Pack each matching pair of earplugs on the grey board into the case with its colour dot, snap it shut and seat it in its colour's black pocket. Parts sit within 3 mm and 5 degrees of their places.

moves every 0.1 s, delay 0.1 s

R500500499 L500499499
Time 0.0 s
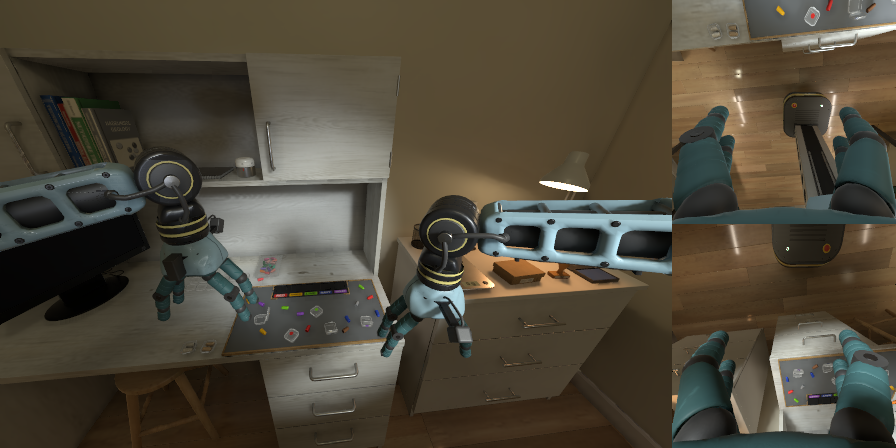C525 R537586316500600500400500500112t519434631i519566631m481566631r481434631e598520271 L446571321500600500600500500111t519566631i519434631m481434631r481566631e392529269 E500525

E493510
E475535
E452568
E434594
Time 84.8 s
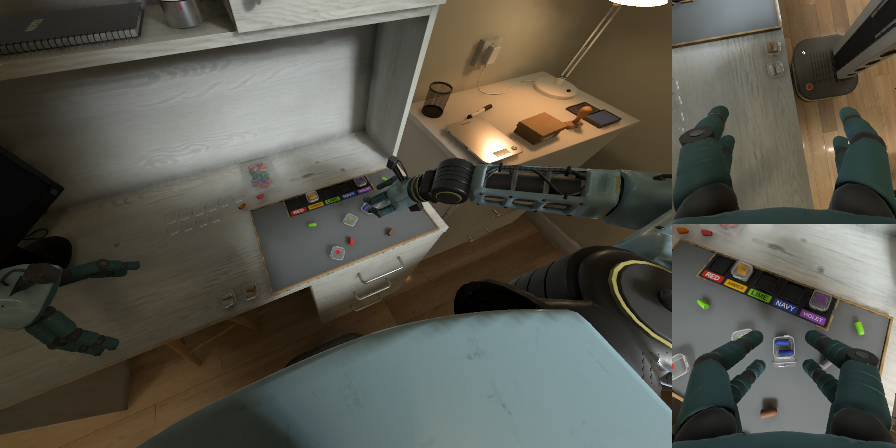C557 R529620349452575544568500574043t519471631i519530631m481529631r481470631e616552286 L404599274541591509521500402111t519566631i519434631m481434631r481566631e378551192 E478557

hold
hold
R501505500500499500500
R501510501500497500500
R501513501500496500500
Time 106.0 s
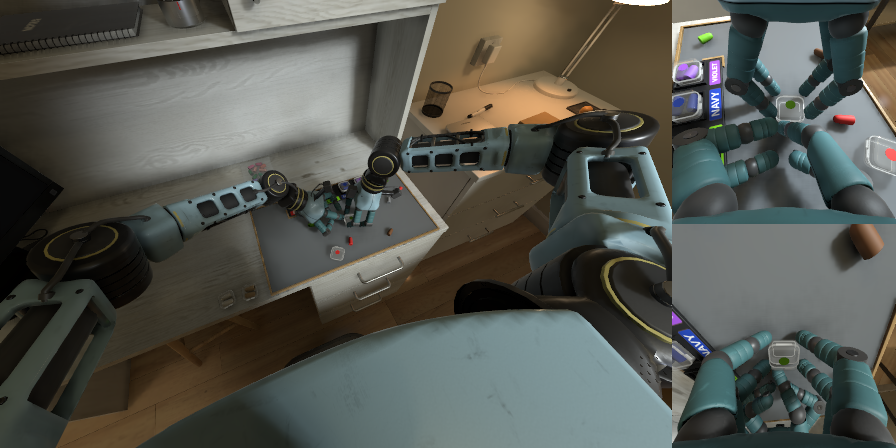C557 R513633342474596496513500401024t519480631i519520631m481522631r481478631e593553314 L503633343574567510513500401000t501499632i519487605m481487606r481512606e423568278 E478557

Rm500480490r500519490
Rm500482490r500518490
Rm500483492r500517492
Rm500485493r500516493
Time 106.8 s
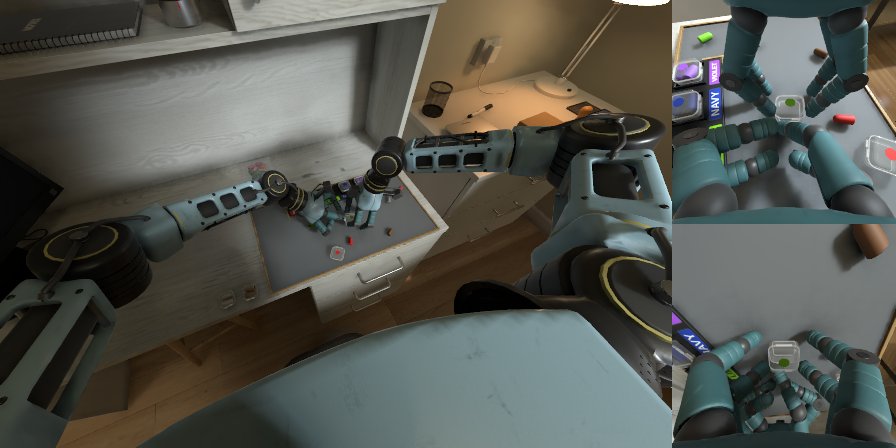C557 R513633342473596496513500401046t519469631i519531631m481523628r481477628e593553314 L502633343574567509513500401000t501500632i519487605m481487606r481512606e422567278 E478557

Rm500491498r500508498 Lt500500501
Rm500493499r500507499 Lt500499500
Rm500494499r500506499
Rm500496500r500504500
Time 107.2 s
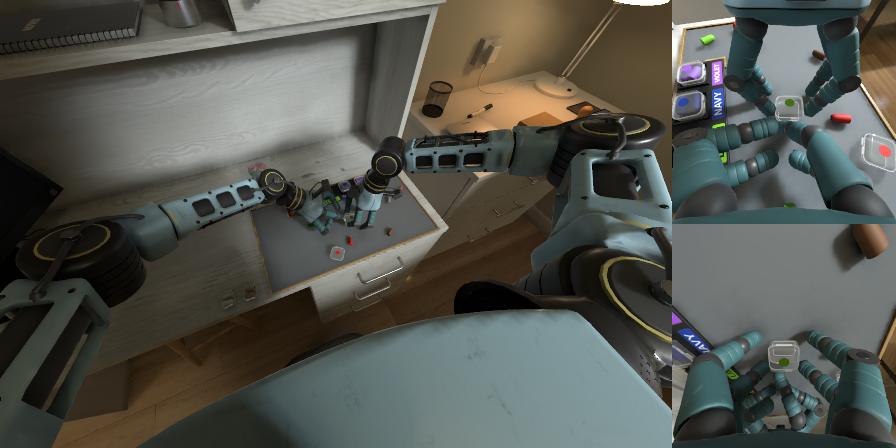C557 R513633342473596496513500401046t519469631i519531631m481523629r481476629e593553314 L502632342574567510513500401000t501500633i519487605m481487606r481512606e421567278 E478557

Rm500497500r500503500
Rm500498501r500502501
Rm500500501r500501501
Rm500501501r500500501
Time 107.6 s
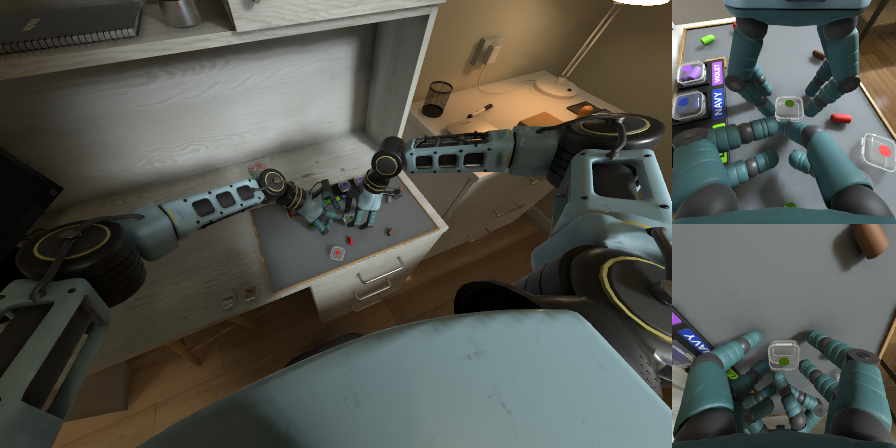C557 R513633342473596496513500401046t519469631i519531631m481524630r481476630e593553314 L502632342574567509513500401000t501500633i519487605m481487606r481512606e421567278 E478557

Rm500502500r500498500
Rm500503500r500497500
Rm500504500r500496500
Rm500505500r500495500
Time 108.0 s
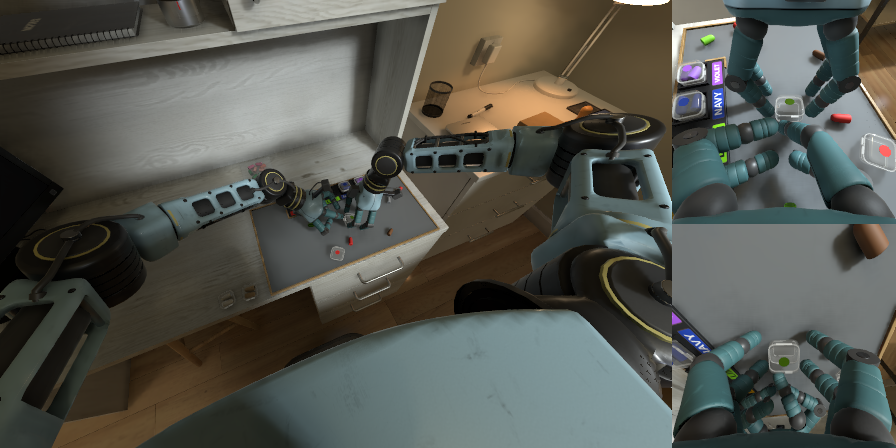C557 R513633342473596496513500401046t519469631i519531631m481527631r481473631e593553314 L502632342574567509513500401000t501500633i519487605m481487606r481512606e421567278 E478557

hold
hold
R500498499501500496500 L501499498500499500500
R500496499502500491500 L503499497500498501500
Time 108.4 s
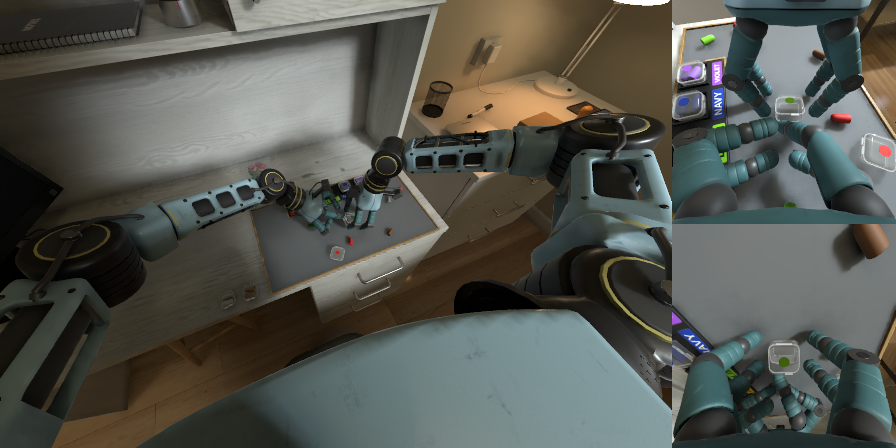C557 R513633342474596496513500401046t519469631i519531631m481530631r481470631e593553314 L502632342574567510513500401000t501500633i519487605m481487606r481512606e421567278 E478557

R500495499502499485500 L504501497e502495501
R500494499503499482500 L503502498
R500494499502499483500
R500495499502499486500t500505500i500495500m500496500r500505500
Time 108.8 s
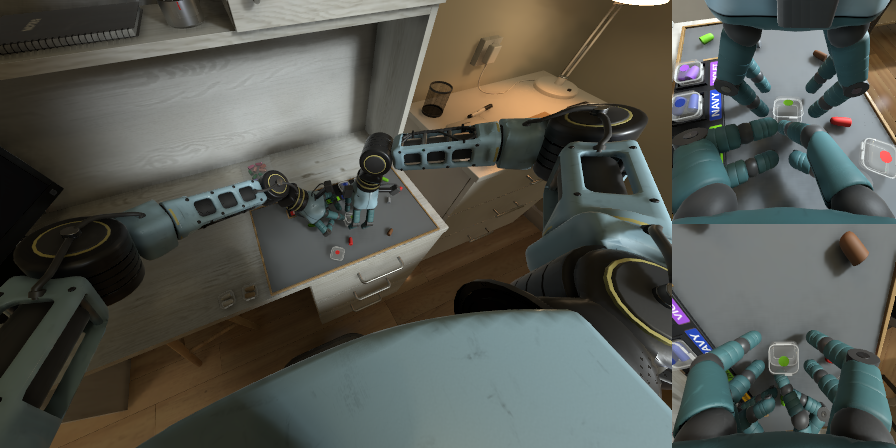C557 R514632342492600499514500401046t519469631i519531631m481531631r481469631e587551318 L503633342573567511515500401000t501500633i519487605m481487606r481512606e422566278 E478557

R499496499501500491500
Rt500505500m500496500 L500499499
R500499499501500498500t500505500i500495500m500496500r500504500
Ri500496500m500496500r500504500
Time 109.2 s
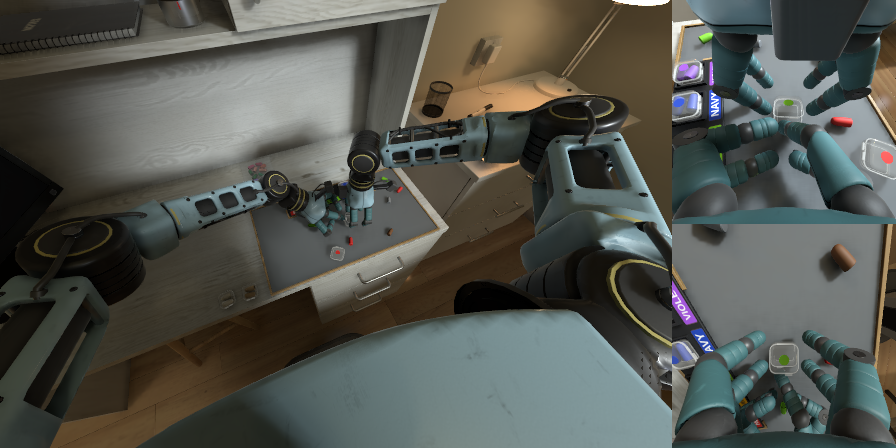C557 R514631343499600500514500401035t519475631i519526631m481527631r481474631e583551320 L503633342573567511515500401000t501500633i519487605m481487606r481512606e422566278 E478557

Rt500501500i500499500m500499500r500501500
Rt500505499i500492498m500492498r500508498
Rt500510497i500484495m500483495r500517495
R500499499500500501500t500513496i500479493m500479493r500521493
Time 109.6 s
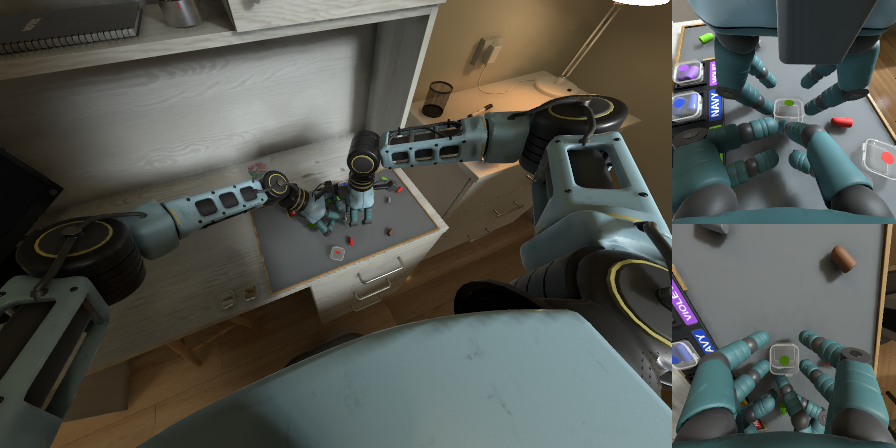C557 R514631342500600500514500401022t519481630i519518629m481524630r481477630e583551320 L503633342573567511515500401000t501500633i519487605m481487606r481512606e422566278 E478557

R501499499499500507500t500497501i500504502m500499501r500500501 L500499499
R503499499498500514500m500499501r500500501 L501499499
R505499499496500524500 L502499499
R506499499495500531500m500497500 L503500499
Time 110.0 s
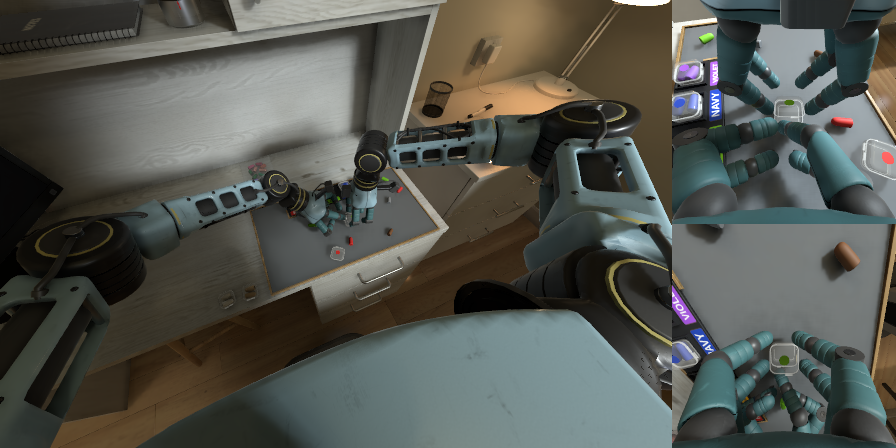C557 R515631342486599497515500401025t519479631i519520631m481525632r481476632e590552316 L504633342573567511515500401000t501500633i519487605m481487606r481512606e423566278 E478557

R507500500495500535500
R507500501495500535500m500497500r500503500
R507500502497501530500r500503499
R505500502498501524500m500497499r500504499 L499499499
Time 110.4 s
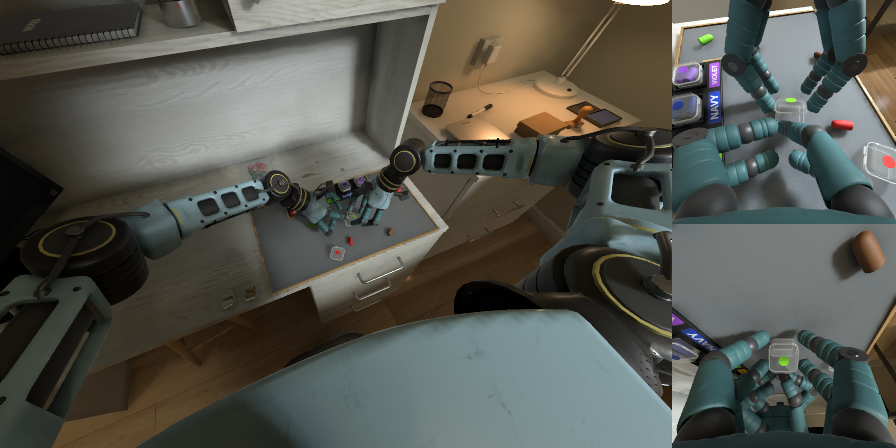C557 R516631342449586492515499401028t519478631i519522631m481524632r481475632e602555306 L504633342573567511515500401000t501499632i519487605m481487606r481512606e423566279 E478557

R503500501499501515500m500496499r500504499 L499496498
Rr500504499 L499493498
L503493498
Rm500495499r500505499 L508495498
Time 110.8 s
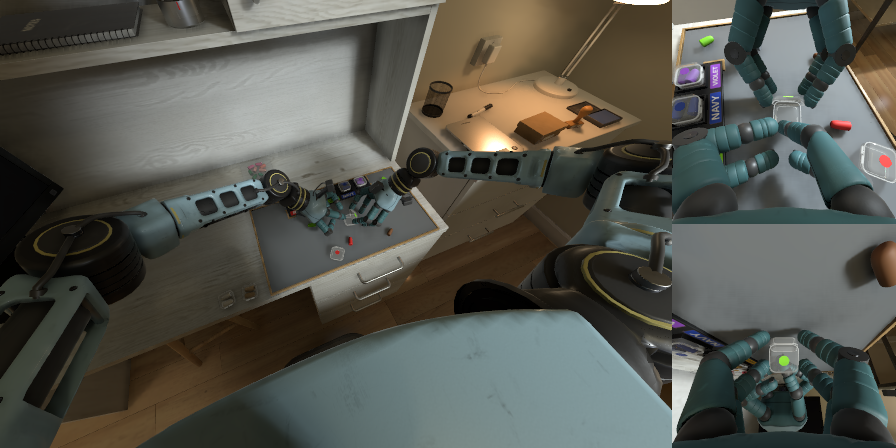C557 R517631343439578491514500401028t519478631i519522631m481524632r481476632e604556303 L504631342573567511515500401000t501500633i519487605m481487606r481512606e422565278 E478557

L511499498
Rm500495498r500505498 L510503498
L505508498
R500499499m500495498r500506498 L502510498
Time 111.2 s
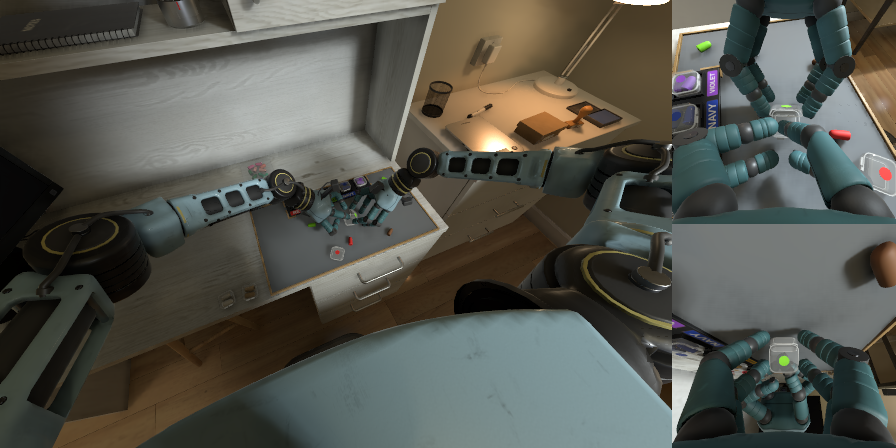C557 R517631343438578491514500401028t519478631i519522631m481524631r481476631e604556303 L507632342573567511515500401000t501500633i519487605m481487606r481512606e424565279 E478557

R505498500500500498500m500494498
R511497501500500497500 L499503499
R516498501501500496500m500494499
R516499501501500496500t500493500i500507500m500500499r500500499
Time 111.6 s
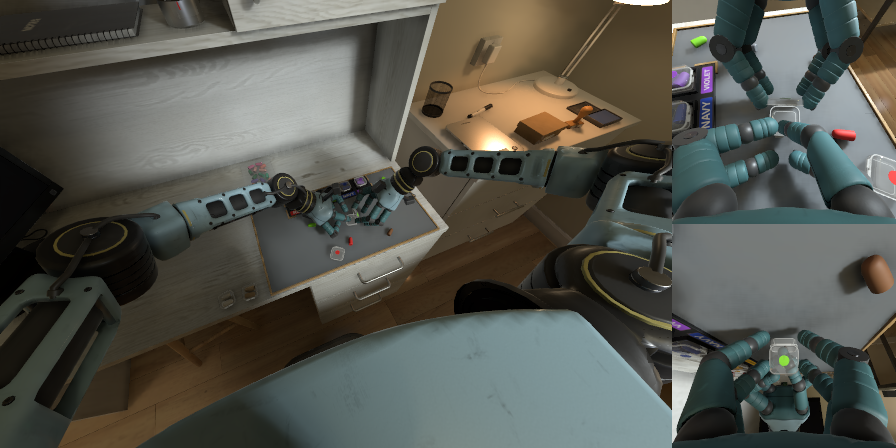C557 R520631343441580491514500401028t519478631i519522631m481524631r481476631e605555302 L507634342573567511514500401000t501500633i519487605m481487606r481512606e425567279 E478557

R511500500t500490500i500511499m500506499r500494499
Rt500491500m500507499r500493499
Ri500506500m500508500r500493500
Rm500505501
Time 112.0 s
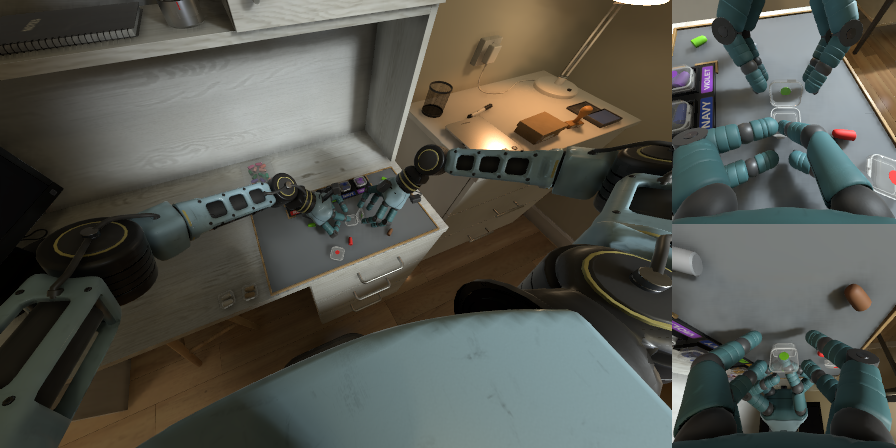C557 R523631344442581492514500401047t519468631i519532631m481530630r481470630e606555301 L507634342573567511515500401000t501500633i519487605m481487606r481512606e425567279 E478557

Rr500497501
R500498499500500499500 L499498498
R501492499501500493500 L496491498
R501486499502500487500 L491484498
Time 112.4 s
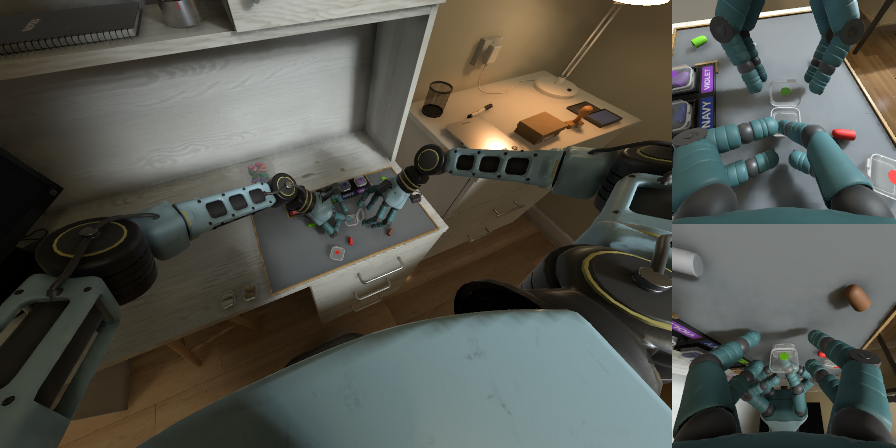C557 R523630344444583492514500401049t519468631i519533631m481533631r481467631e606555301 L507634342573567511515500401000t501500633i519487605m481487606r481512606e424566279 E478557

R502482499503500483500 L484482496
R502483499503500483500e493491510 L478485495
R501488500502500487500 L482491496
hold
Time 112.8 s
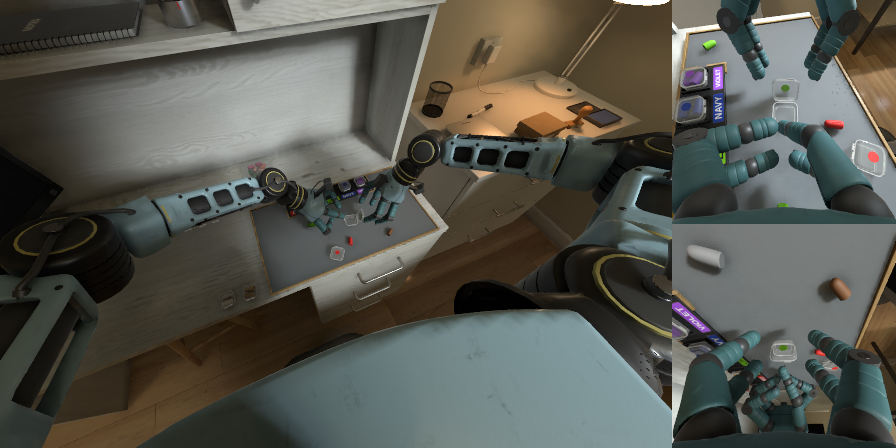C557 R524625344460592494514500401049t519468631i519533631m481533631r481467631e605552303 L501628341573567511515500401000t501500633i519487605m481487606r481512606e418563278 E478557

L497498499
R501499499
hold
hold
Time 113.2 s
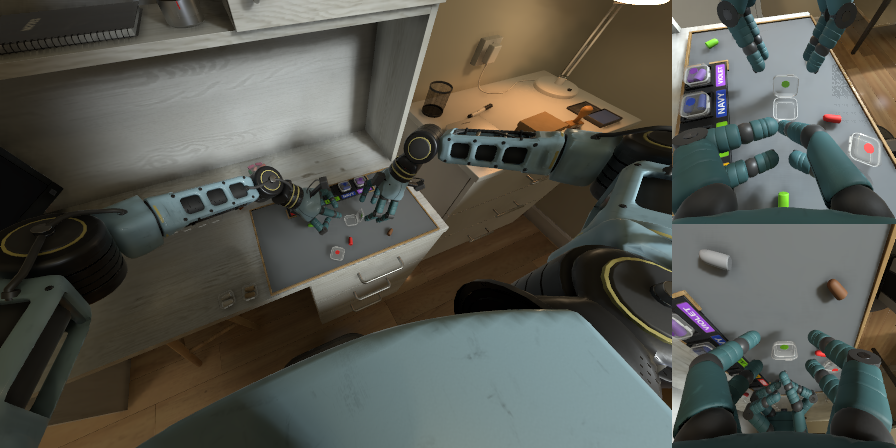C557 R524625344462593494514500401049t519468631i519533631m481533631r481467631e604552304 L500628341573567511515500401000t501500633i519487605m481487606r481512606e418563277 E478557

hold
hold
R499499498
hold
hold
R499499499
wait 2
R505498509501505495500t500512500i500488500m500488500r500512500 L494488498
R512497521501512489500 L488476497
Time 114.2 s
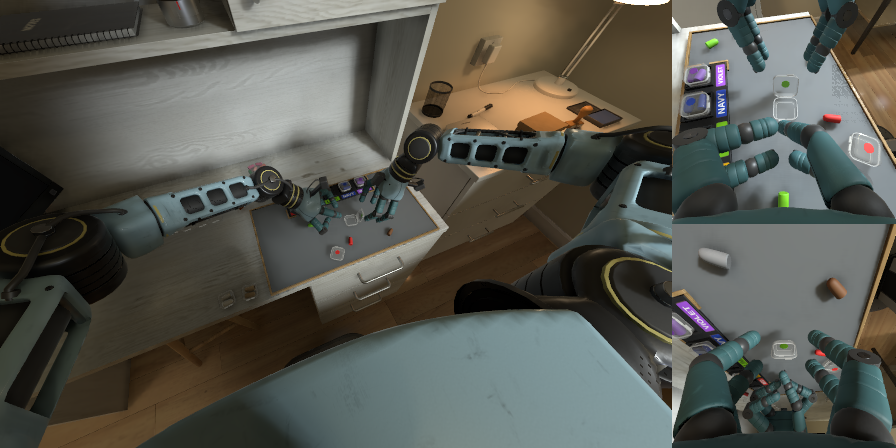C557 R525624345464593495513500401045t519470631i519531631m481531631r481469631e604552304 L500627341573567511515500401000t501500633i519487605m481487606r481512606e417562277 E478557

R520495537501520480500t500512500i500488500m500488500r500512500 L481462496e479473494
R526494549499526474500t500503499i500494498m500494498r500506498 L477454495
R530494559497530470500t500513496i500480493m500480493r500520493 L474450495
R531494563495532468500t500504499i500493498m500494498r500506498 L472449493
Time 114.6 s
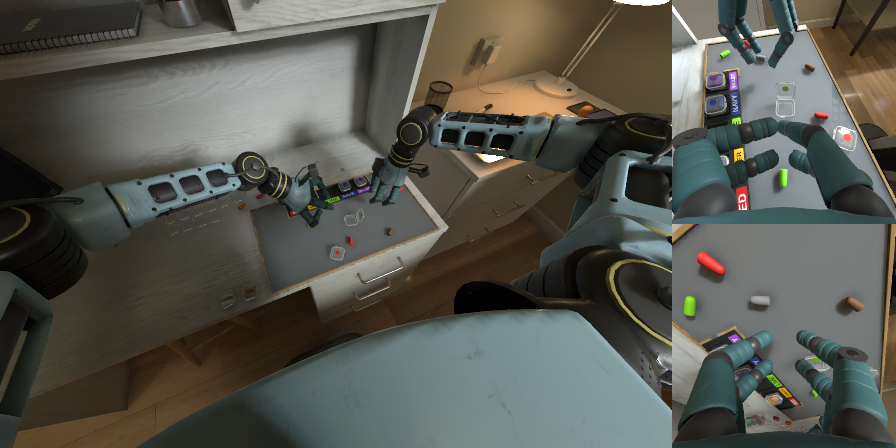C557 R532623357484599500491498400023t519480630i519520631m481520630r481480630e600551309 L494616340573567511515500401000t501500633i519487605m481487606r481512606e411555276 E478557

R529496560493531469500t500511496i500483493m500483494r500517494 L467455487500500501500
R524499552492529471500t500499501i500501501m500501501r500499501 L460464478499500503500
R517508536494521480500t500495503i500507504m500507504r500493504 L451477466499500505500e462473466
R510515521t500493503i500511505 L444488457498500507500
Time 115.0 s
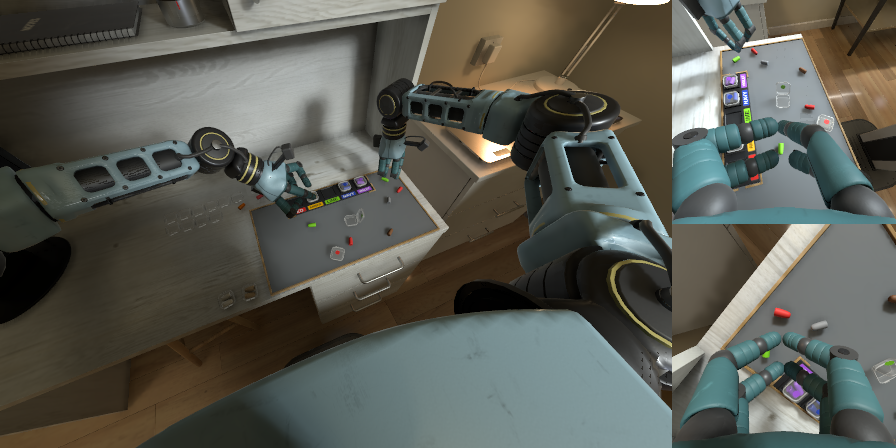C557 R543624378519598488454498411007t519487629i519510628m481510628r481490628e575551323 L480600334571570512516501401000t501500633i519487605m481487606r481512606e398543266 E478557

R505514509500504495500r500493503 L440495451498500508500
L439498449498500508500
L439499449498500508500e467490446
Rm500501500 L439499449497500508500e471491442
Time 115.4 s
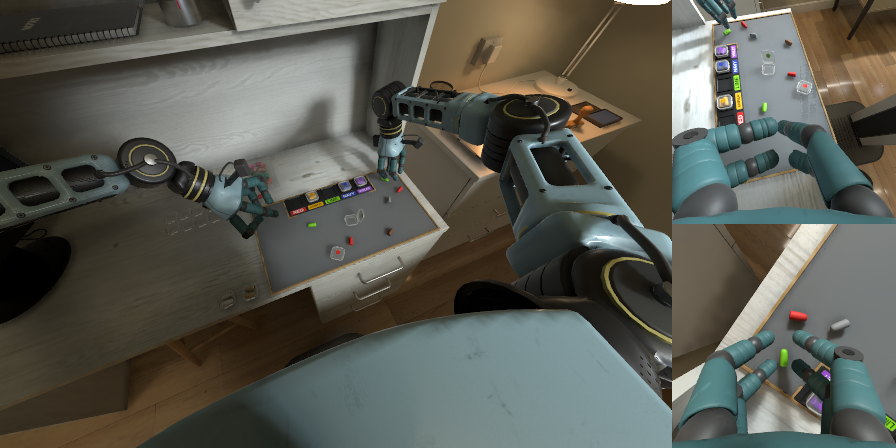C557 R545627381522597487450500413018t519483631i519517631m481517631r481483631e571553325 L459599318564576513517502402000t501500633i519487605m481487606r481512606e384537248 E478557

L439499450497499509500
L439499450497499509500
L439499450497500509500
L439500449497500509500
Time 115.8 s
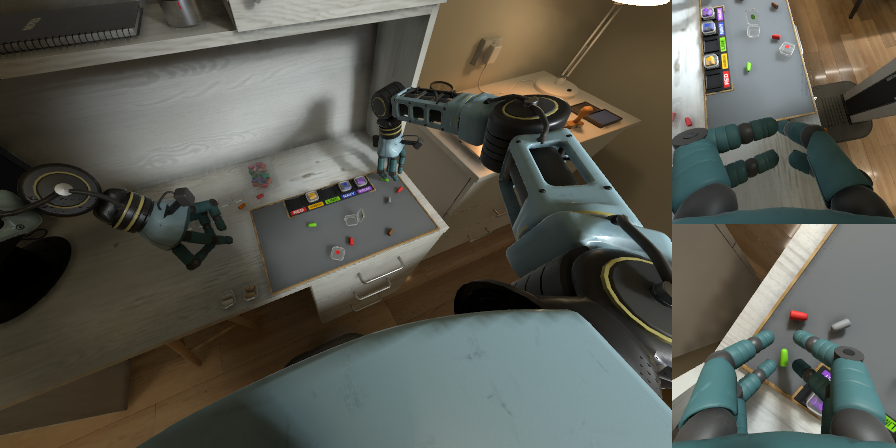C557 R545627381522597487450500413018t519483631i519517631m481517631r481483631e571553325 L441599303557581512519502402000t501500633i519487605m481487606r481512606e378536232 E478557

L439500450497500509500
L440500450496499509500
L442500452496499509500
L445500454496499509500
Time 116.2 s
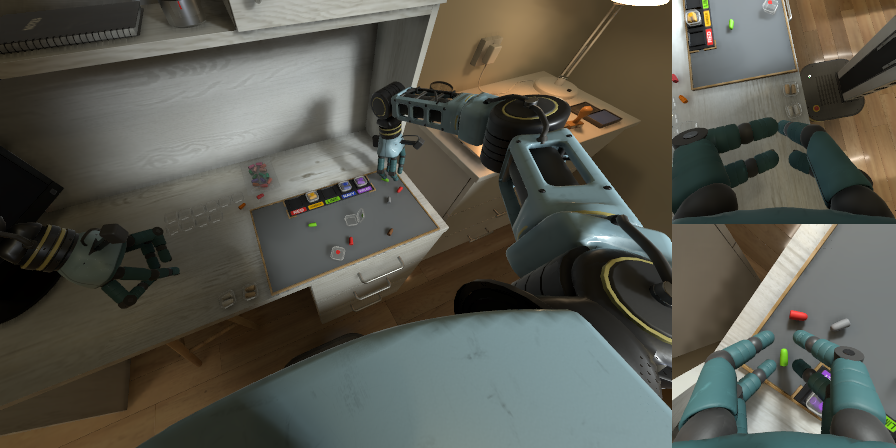C557 R545627381522597487450500413018t519483631i519517631m481517631r481483631e571553325 L418599285548587511520501402000t501500633i519487605m481487606r481512606e375545204 E478557

L455500462497500507500
L466500471498500506500
L480500483
hold
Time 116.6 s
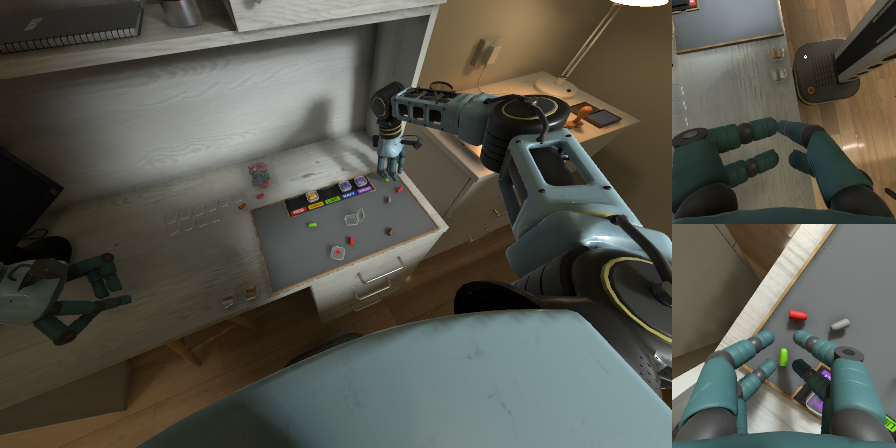C557 R545627382523597487450500413018t519483631i519517631m481517631r481483631e571553325 L405599275542590510521501402000t501500633i519487605m481487606r481512606e379551192 E478557

L497500497
hold
hold
hold
hold
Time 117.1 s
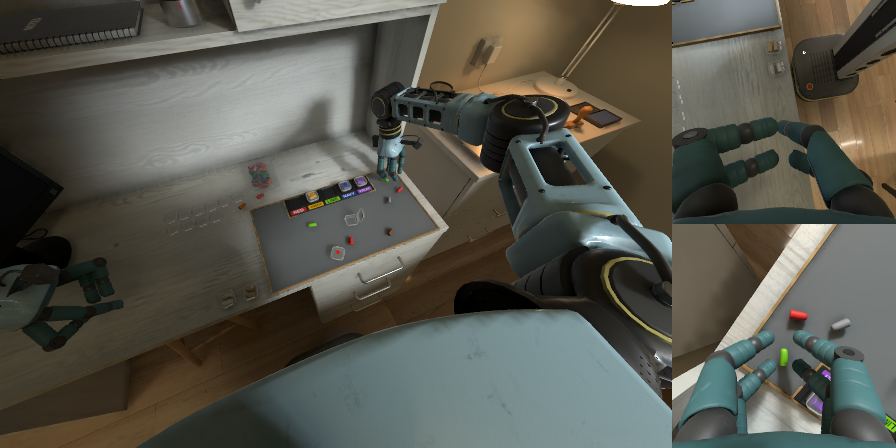C557 R545627382523597487450500413018t519483631i519517631m481517631r481483631e571553325 L404599274541591509521501402000t501500633i519487605m481487606r481512606e379551192 E478557

L501500499
R502500500
hold
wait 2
R500505498500505500500 L501500500
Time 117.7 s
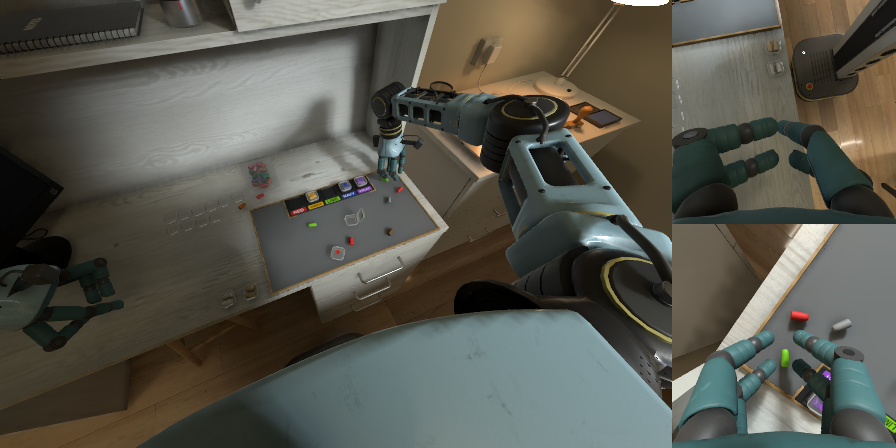C557 R545627382523597487450500413018t519483631i519517631m481517631r481483631e571553325 L404599274541591509521501402000t501500633i519487605m481487606r481512606e379551192 E478557

R499511497500509500500
R499515498
R500515499500505501500t500504500i500495500m500494500r500505500 L501499499
R500510499
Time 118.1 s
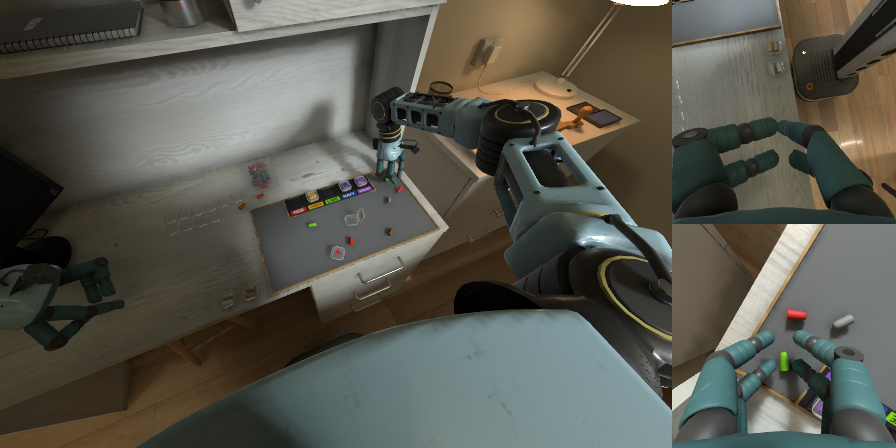C557 R545631381522597485444500417018t519483631i519517631m481517631r481483631e569555325 L404599274541591509521501402000t501500633i519487605m481487606r481512606e378551192 E478557

Rt500504500i500495500r500505500
R501501499500500500500t500504500i500495500m500496500r500504500
Rt500501500i500499499m500498499r500501499
Rt500506498i500491496m500489496r500510496
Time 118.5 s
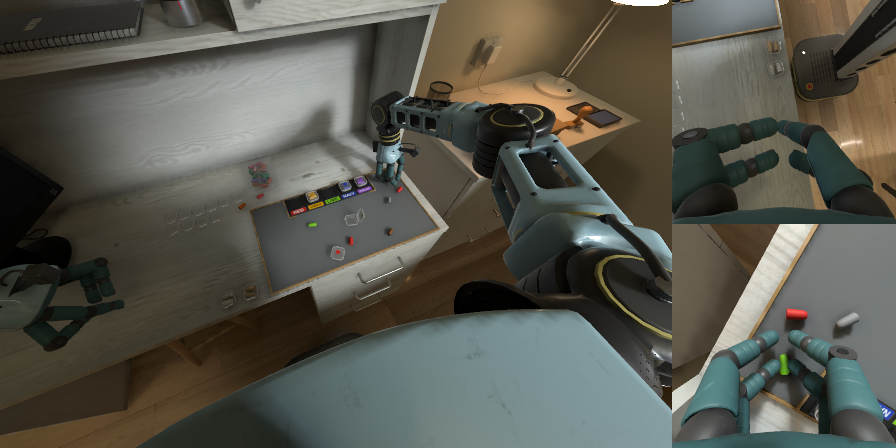C557 R545633381521597485443499418007t519488631i519511631m481511631r481488631e569557325 L404599274541591509521501402000t501500633i519487605m481487606r481512605e378551192 E478557

Rt500502500i500499500m500498500r500502500
Rt500505498i500492497m500491496r500509497
Rt500509496i500485493m500483491r500517492
Rt500498501i500503501m500499500r500500501
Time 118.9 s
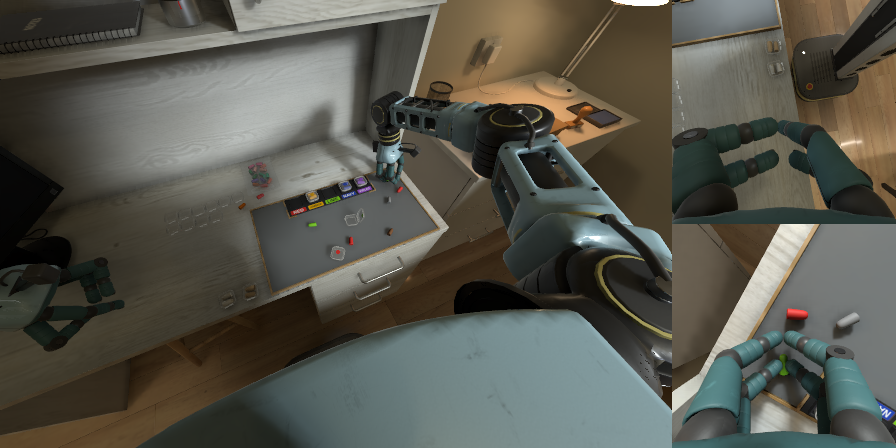C557 R545633381521597485443499418000t519493629i519505629m481508630r481492630e569557325 L404599274541591509521501402000t501500633i519487605m481487606r481512606e378551192 E478557

R500497499t500502499i500497499m500493497r500507497
R500487499t500506498i500491496m500486494r500514494e501490500
R500475498t500508496i500488494m500484492r500516492
R499461495t500506498i500491496m500487494r500514494
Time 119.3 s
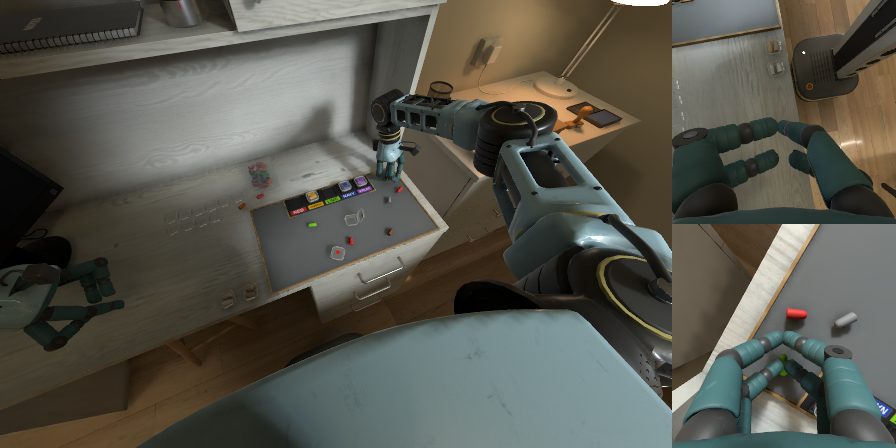C557 R545630381521597485443500418000t519493629i519505629m481507630r481492631e570554325 L404599274541591509521501402000t501500633i519487605m481487606r481512606e378551192 E478557

R495455489501501499500t500497502i500505502m500503501r500499500
R485462472505510495500
R474475453510519491500t500498501m500503501r500499500
R465488438513526488500
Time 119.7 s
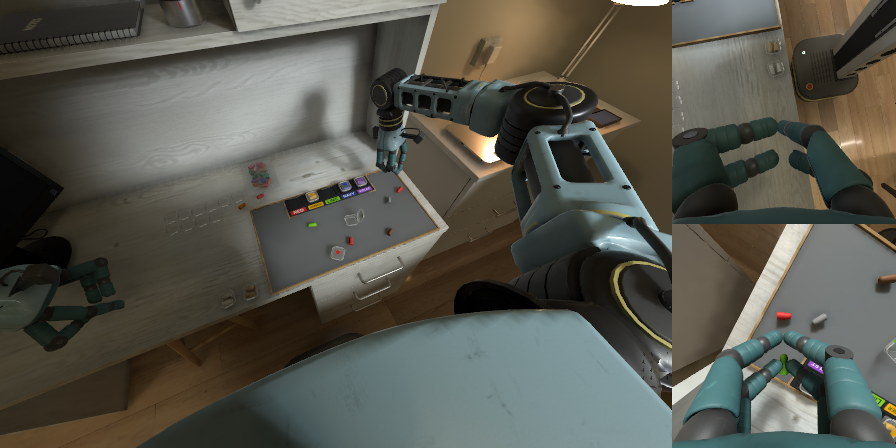C557 R540617374524596489436507424002t519490631i519508630m481510631r481490631e576547323 L404599274541591509521501402000t501500633i519487605m481487606r481512606e378551192 E478557

R460495430513528486500i500501501e497492501
R457499428512529484500e481492506
R457500428510529483500
R457501430508529482500
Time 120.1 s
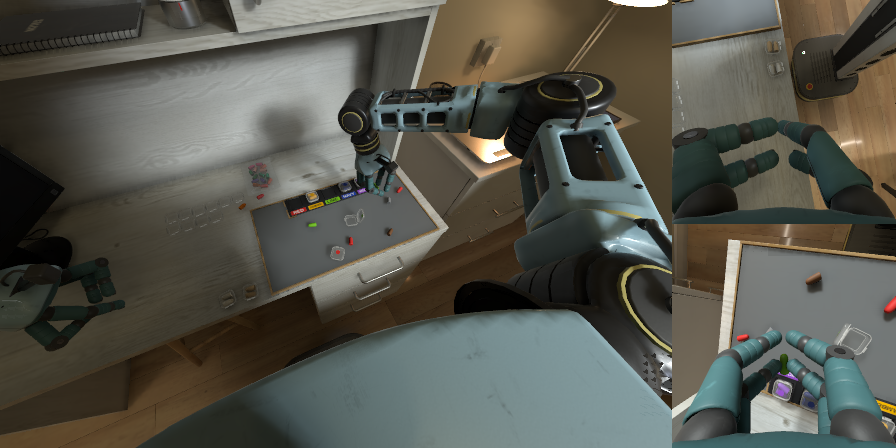C557 R526616351538592494418531451003t519490631i519510631m481511632r481490631e573545325 L404599274541591509521501402000t501500633i519487605m481487606r481512606e378551192 E478557

R458502431507529482500m500499500r500501500
R462510439505527483500e445509508
R468518450504524484500e445506504
R481524471502517489500m500498499e459508502
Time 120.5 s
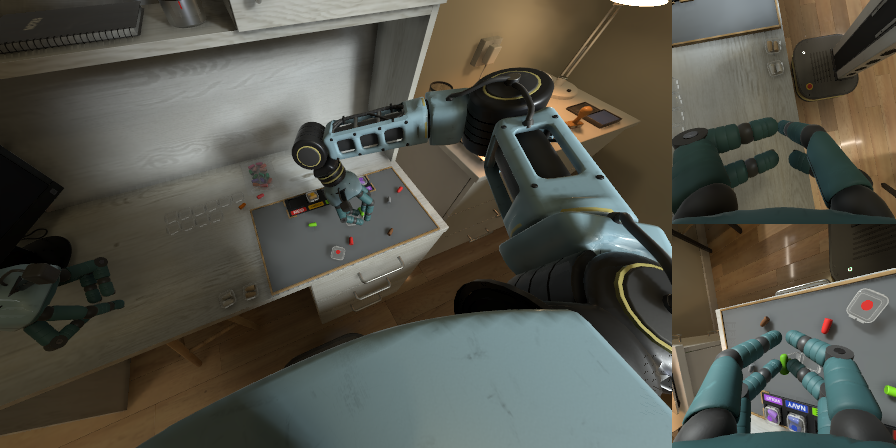C557 R513618330554583486416551481003t519490631i519510631m481511632r481490631e556547328 L404599274541591509521501402000t501500633i519487605m481487606r481512606e379551192 E478557

R493525490e477509501
R501518500m500498499
R503510502
Rr500502500
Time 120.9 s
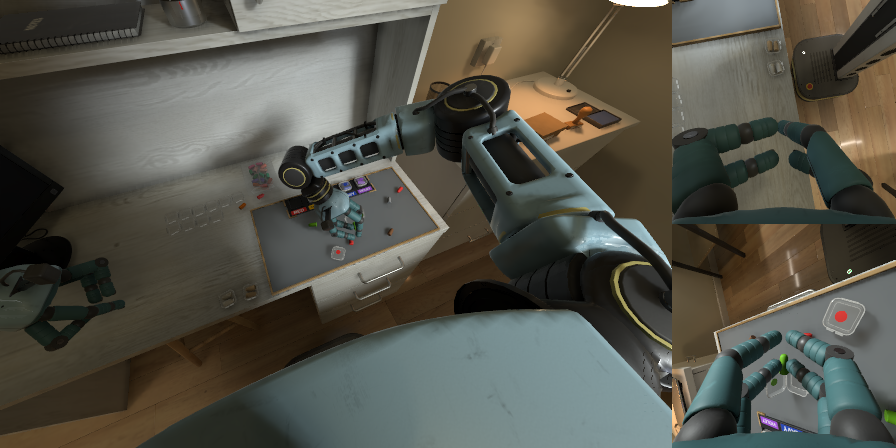C557 R512625327557580482418555488003t519490631i519510631m481510631r481490631e550549328 L404599274541591509521501402000t501500633i519487605m481487606r481512606e379551192 E478557

hold
hold
Rm500498499r500502499
hold
